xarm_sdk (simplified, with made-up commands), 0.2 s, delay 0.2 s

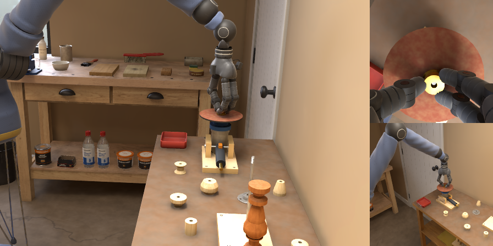R 488 -888 1054, 0 -1 -100, -35 -94 0, 14, tips 0 -18 176, 15 19 178, -15 16 177. Base. Camera -795 -1697 1504, 76 57 -32, 61 -79 4
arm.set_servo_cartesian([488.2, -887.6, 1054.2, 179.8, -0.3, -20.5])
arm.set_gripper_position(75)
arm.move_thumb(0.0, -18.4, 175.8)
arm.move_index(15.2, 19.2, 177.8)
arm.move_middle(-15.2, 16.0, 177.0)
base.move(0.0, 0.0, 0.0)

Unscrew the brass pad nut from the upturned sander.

arm.set_servo_cartesian([485.9, -886.9, 1056.3, 179.7, -0.2, 15.0])
arm.set_gripper_position(0)
arm.move_thumb(0.0, 13.9, 157.9)
arm.move_index(15.2, -8.8, 165.4)
arm.move_middle(-15.2, -6.0, 166.7)
